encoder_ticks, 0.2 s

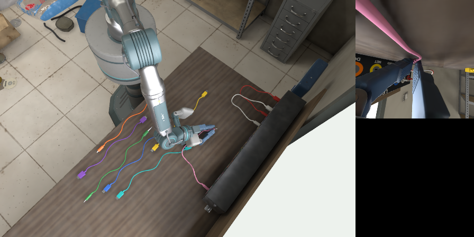R joints 39 65 92 -103 -66 35, 609 -190 19, 55 70 -46, -73 67 14, 7. Torso joints 258. Base. Camera 658 -609 1067, -18 34 -92, 87 50 1
2496,2782,3094,881,1303,2441,7,258,0,0,2048

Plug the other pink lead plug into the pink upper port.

2496,2775,3101,880,1308,2446,6,257,0,0,2048
